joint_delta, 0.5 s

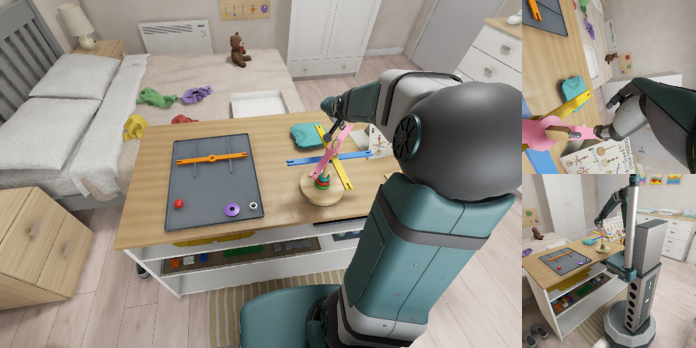R joints 13 9 115 2 -43, 614 -139 1050, 28 -49 -83, 93 35 11, 26, tips 15 18 124, 15 75 126, 6 44 74. Torso joints 577. Base. Head -5 50. Camera 17 166 1525, 64 -6 -77, -10 -100 0

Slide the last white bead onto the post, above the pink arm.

R429465503571740499t500500500i500500500m500500500 B500500500 E500500
